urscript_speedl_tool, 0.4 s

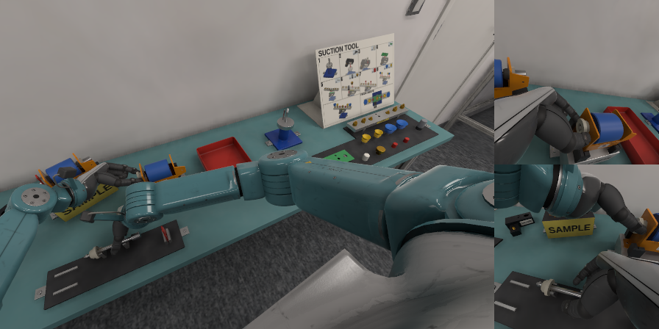R -333 550 233, -43 77 -47, -34 35 87, 21, tips 15 22 125, 15 71 125, 6 43 75. L -307 480 391, 82 49 30, 44 -19 -88, 13, tips 16 -27 124, 15 -66 125, 6 -45 62. Base. Head -33 48. Camera 585, 0 74 67, 100 0 0

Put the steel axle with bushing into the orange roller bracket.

speedl(in_tool([-0.007, -0.001, -0.002, 0.05, -0.07, 0.04]), a=5) # right
rq_move(200) # right
set_thumb([0.000, 0.000, 0.000]) # right
set_index([0.000, 0.000, 0.000]) # right
set_middle([0.000, 0.000, 0.000]) # right
speedl(in_tool([0.000, 0.000, 0.000, 0.00, 0.00, 0.00]), a=5) # left
rq_move(255) # left
set_thumb([0.000, 0.000, 0.000]) # left
set_index([0.000, 0.000, 0.000]) # left
set_middle([0.000, 0.000, 0.000]) # left
set_base([0.000, 0.000, 0.000])
set_head([0.00, 0.00])
